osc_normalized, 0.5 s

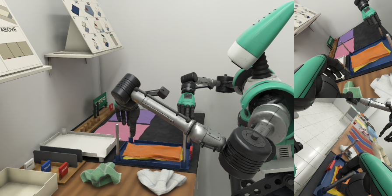R 351 -78 124, 2 18 -98, -5 98 18, 3, tips 15 36 124, 24 53 125, 6 56 125, -10 42 57, -22 42 52. L 504 298 229, 6 -25 -97, -28 93 -26, 41, tips 15 -19 124, 21 -75 125, 4 -75 125, -13 -75 122, -28 -77 110. Base. Camera 261 1163 556, 21 -94 -25, -98 -22 0

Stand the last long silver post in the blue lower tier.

[-0.003, -0.002, -0.020, 0.000, 0.000, 0.000, 0.98, -0.009, -0.050, 0.012, 0.008, 0.027, 0.016, 0.001, 0.011, 0.009, 0.000, 0.000, 0.000, 0.000, 0.000, 0.000, 0.000, 0.000, 0.000, 0.000, 0.000, 0.000, 0.14, 0.000, 0.000, 0.000, 0.000, 0.000, 0.000, 0.000, 0.000, 0.000, 0.000, 0.000, 0.000, 0.000, 0.000, 0.000, 0.000, 0.000, 0.000]
